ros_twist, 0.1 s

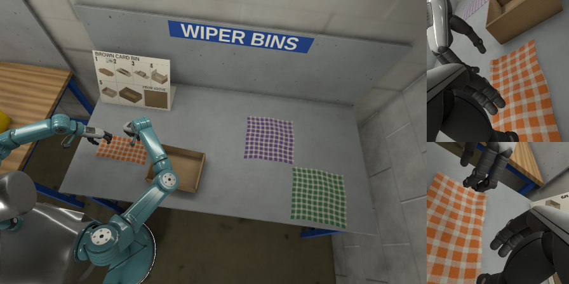R 578 -78 907, -1 -3 -100, 39 92 -3, 37, tips 15 21 124, 21 73 125, 4 73 125. L 509 68 908, -2 3 -100, -45 89 3, 37, tips 15 -21 124, 21 -73 125, 4 -73 125. Base. Camera 110 -547 1978, 44 5 -90, 20 -98 5

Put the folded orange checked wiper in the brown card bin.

right_twist: {linear: {x: -0.007, y: 0.098, z: -0.013}, angular: {x: 0.02, y: -0.03, z: 0.53}}
right_gripper: {position: 0.037}
right_thumb: {thumb_x: 0.000, thumb_y: 0.000, thumb_z: 0.000}
right_index: {index_x: 0.000, index_y: 0.000, index_z: 0.000}
right_middle: {middle_x: 0.000, middle_y: 0.000, middle_z: 0.000}
left_twist: {linear: {x: -0.051, y: -0.093, z: -0.018}, angular: {x: -0.06, y: -0.02, z: -0.58}}
left_gripper: {position: 0.037}
left_thumb: {thumb_x: 0.000, thumb_y: 0.000, thumb_z: 0.000}
left_index: {index_x: 0.000, index_y: 0.000, index_z: 0.000}
left_middle: {middle_x: 0.000, middle_y: 0.000, middle_z: 0.000}
cmd_vel: {linear: {x: 0.000, y: 0.000}, angular: {z: 0.00}}
